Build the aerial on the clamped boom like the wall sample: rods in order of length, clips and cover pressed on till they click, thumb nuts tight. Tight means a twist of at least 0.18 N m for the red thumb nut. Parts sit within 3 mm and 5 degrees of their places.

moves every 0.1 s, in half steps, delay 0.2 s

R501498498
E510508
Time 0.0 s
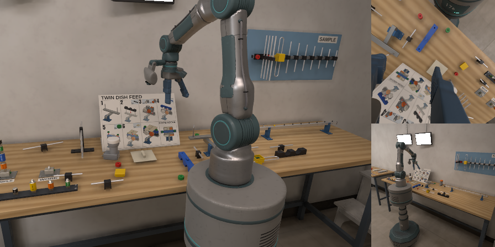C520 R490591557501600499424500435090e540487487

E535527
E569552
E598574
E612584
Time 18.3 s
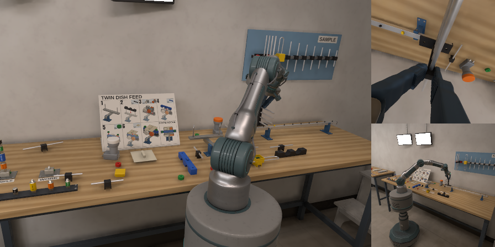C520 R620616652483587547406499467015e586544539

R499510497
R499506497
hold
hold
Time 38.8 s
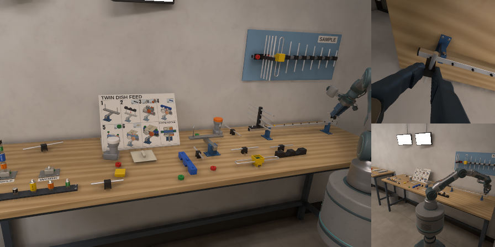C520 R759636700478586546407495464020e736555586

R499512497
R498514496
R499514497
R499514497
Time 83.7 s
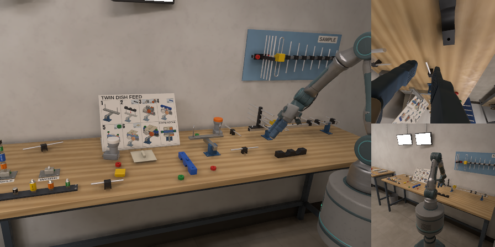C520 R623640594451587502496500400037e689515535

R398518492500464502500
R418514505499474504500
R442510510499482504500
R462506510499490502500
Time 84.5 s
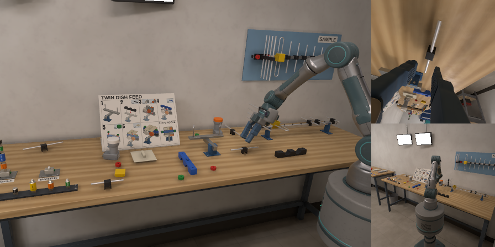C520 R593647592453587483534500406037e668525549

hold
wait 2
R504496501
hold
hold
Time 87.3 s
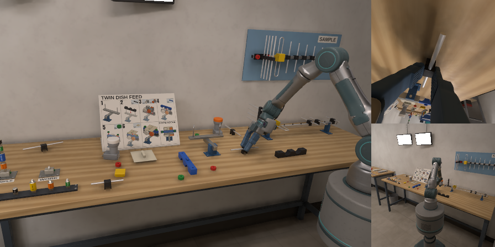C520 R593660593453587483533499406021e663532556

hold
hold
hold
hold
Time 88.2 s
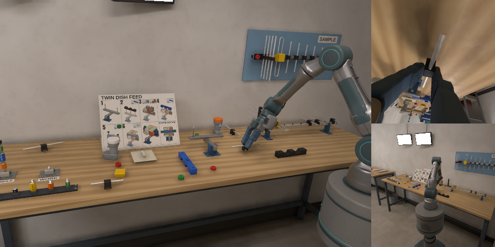C520 R594653592453587483533500406021e665529554

R569406496500504500500
R575410509498516499500
R579418522498528499500
R584426533499538498500
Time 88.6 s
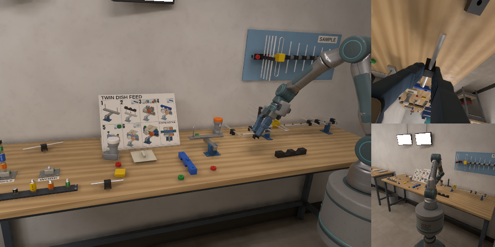C520 R607634591452586485530500405020e679519542

R589432544498544498500
R589442555498550500500
R590452565498556500500
R591460571498560498500
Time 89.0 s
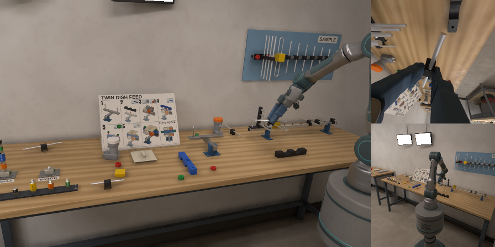C520 R625619598450586499501499400020e693513529

R590466576500560498500
R587474579500560500500
R586482582500560500500
R586490588500560500500
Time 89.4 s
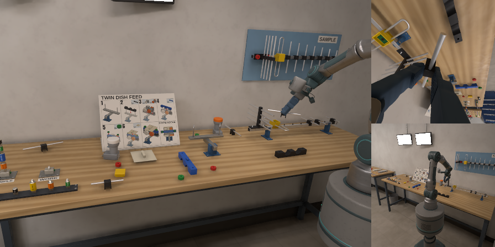C520 R644611614453587518458497409020e699511522

R587496590500560500500
R585504590500556500500
R582512590502552499500
R578520591501546499500
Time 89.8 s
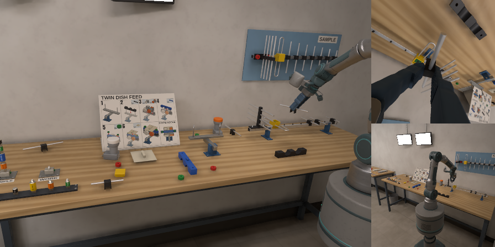C520 R662610633465587535424495436020e700512525

R574526592503538500500
R570536592503526500500
R565544588503514499500
R559554585
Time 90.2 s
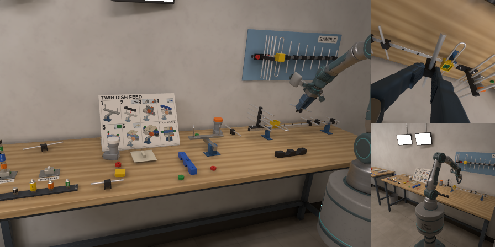C520 R679615652477587544408495462020e701514537

R552560579
R540560568
R528554552
R517542535503502499500
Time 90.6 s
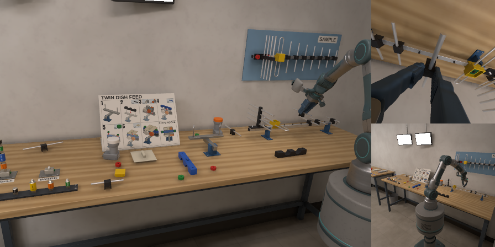C520 R691627670478587545407495465020e703522556

R511530522
R504516509
R502504501500500500500
hold
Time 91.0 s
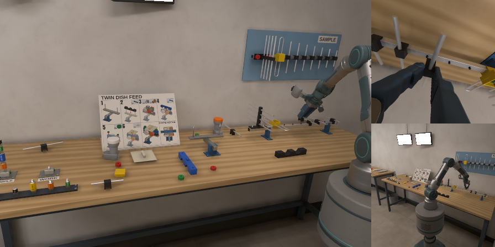C520 R694636678479587546406495466020e705528567

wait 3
R499496497
R497496496
hold
R500496496
hold
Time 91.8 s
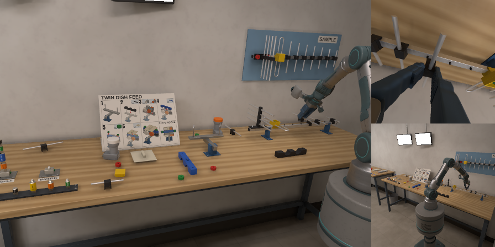C520 R694636678479587545406495466020e705529568

hold
R508510502
R517522507
R515522506502500501500
R504514500
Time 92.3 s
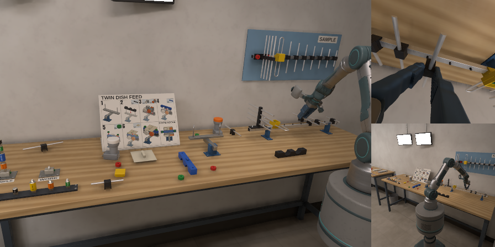C520 R695637678479587545406495466020e705529568

R500512496
R499514497
R501514498
R500514496
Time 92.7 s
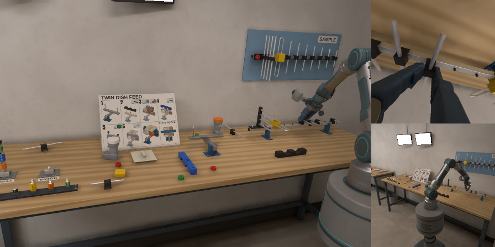C520 R697641679479586546406495465020e706531571

R500506496
hold
hold
R499508497
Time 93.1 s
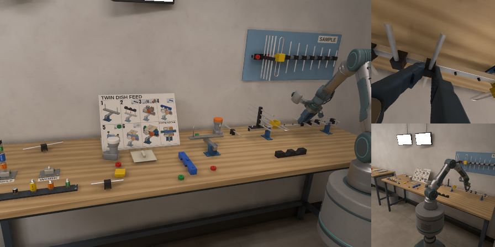C520 R697644679479586546406495465020e706532572

R499514497
R499522497
R500530496
hold
R500526496
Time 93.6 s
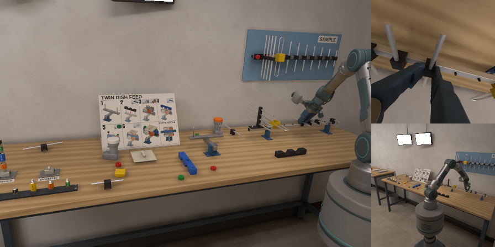C520 R697644679479586547406496465020e706532572

R500516496
R500504496
R500498496
R500492496
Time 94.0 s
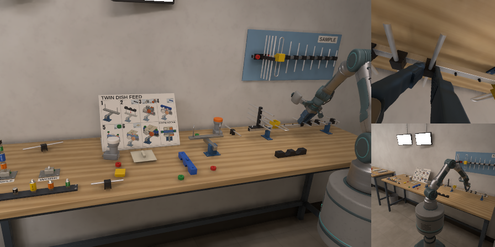C520 R697644679479586547406496466020e706533573

hold
hold
R502492496499500502513
hold
hold
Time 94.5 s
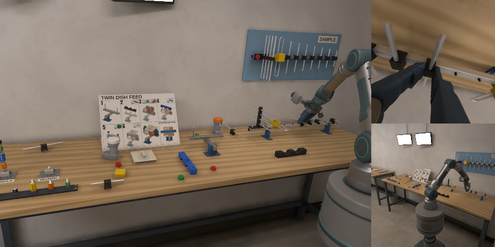C520 R697644679479586546406496466020e706532572

R502492496
R502496496500500500500
hold
hold
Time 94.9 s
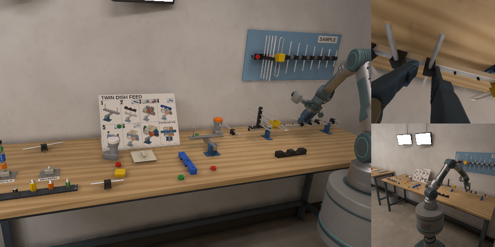C520 R697644679479586546406495466034e706532572

R499492497
R497484496
R497468496
R493456492500500500503
R469452481
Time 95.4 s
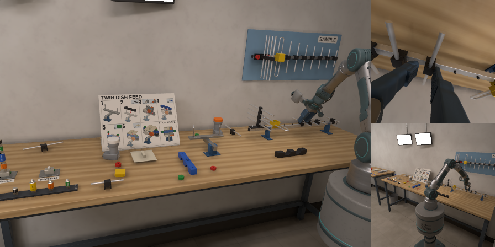C520 R696642679479586546406495466034e706532571

R442456468
R421458461
R411458458
R406456460
